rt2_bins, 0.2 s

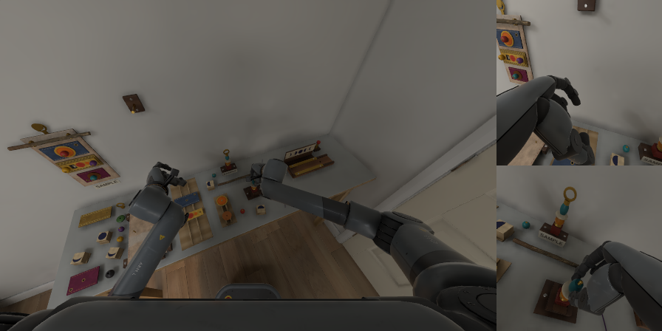R 568 -31 94, -5 13 -99, 98 19 -2, 6, tips 16 30 123, 25 60 124, 6 45 64, -14 43 56. L 497 270 233, 59 -28 -75, -53 -84 -11, 30, tips 18 -15 108, 27 -78 109, 6 -44 75, -13 -40 67. Base. Head 0 50. Camera 127 0 729, 64 0 -77, 0 -100 0

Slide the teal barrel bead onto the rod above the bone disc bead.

0 128 128 128 128 128 128 255 128 128 128 128 128 128 128 128 128 128 128 128 128 128 128 128 128 128 176 128 128 129 128 127 130 128 128 128 128 128 128 128 128 128 128 128
